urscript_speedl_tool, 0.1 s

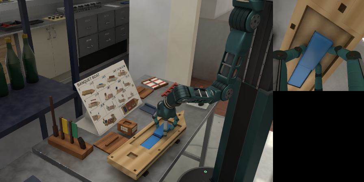R 160 756 1043, 3 100 6, 79 1 -61, 60, tips 0 -44 153, 31 18 151, -30 18 152. Base. Camera 831, 1 46 89, 100 -2 0

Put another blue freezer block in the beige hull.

speedl(in_tool([-0.015, 0.004, 0.000, 0.00, 0.00, 0.00]), a=5)
rq_move(179)
set_thumb([0.000, 0.000, 0.000])
set_index([0.000, 0.000, 0.000])
set_middle([0.000, 0.000, 0.000])
set_base([0.000, 0.000, 0.00])
